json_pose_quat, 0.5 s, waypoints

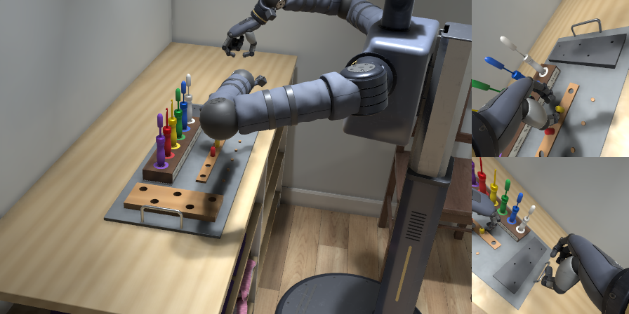R 539 -187 227, 0 0 -100, 92 40 0, 11, tips 17 28 106, 18 66 108, 6 44 74, -10 40 66, -21 39 59. L 505 42 73, 0 0 -100, -92 40 0, 28, tips 15 -25 124, 23 -68 126, 7 -68 125, -10 -40 66, -21 -39 59. Base. Camera -101 1437 854, 32 -81 -50, -92 -39 5
{"right": {"position": [0.539, -0.187, 0.227], "rotation": [0.003, -0.546, -0.838, 0.000], "gripper": 0.011, "thumb": [0.017, 0.028, 0.106], "index": [0.018, 0.066, 0.108], "middle": [0.006, 0.044, 0.074], "ring": [-0.010, 0.040, 0.066], "little": [-0.021, 0.039, 0.059]}, "left": {"position": [0.505, 0.042, 0.073], "rotation": [0.002, 0.548, -0.836, -0.001], "gripper": 0.028, "thumb": [0.015, -0.025, 0.124], "index": [0.023, -0.068, 0.126], "middle": [0.007, -0.068, 0.125], "ring": [-0.010, -0.040, 0.066], "little": [-0.021, -0.039, 0.059]}, "base": [0.000, 0.000, 0.000]}

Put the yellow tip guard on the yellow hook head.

{"right": {"rotation": [0.000, -0.546, -0.838, -0.003], "middle": [0.006, 0.044, 0.075], "ring": [-0.010, 0.040, 0.065]}, "left": {"position": [0.503, 0.042, 0.056], "rotation": [0.002, 0.549, -0.836, -0.001], "gripper": 0.017, "thumb": [0.015, -0.031, 0.124], "index": [0.023, -0.061, 0.126], "middle": [0.007, -0.063, 0.125]}}
